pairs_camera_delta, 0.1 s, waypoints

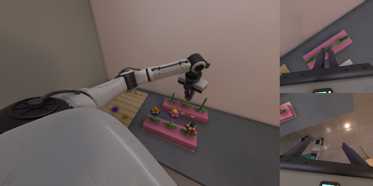R 384 221 66, 0 77 64, 63 50 -60, 128. L 301 27 608, 26 58 77, 64 49 -59, 14. Base. Head 51 40. Camera 551, 0 -77 -64

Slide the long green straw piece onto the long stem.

R: position x=+0 y=+0 z=-1 | L: position x=+0 y=-1 z=+0 rotation rx=+0.4 ry=+0.3 rz=-0.3 grip=+10 | base forward=+0 left=+0 turn_left=+0.0 | head pan=-0.5 tilt=+0.1
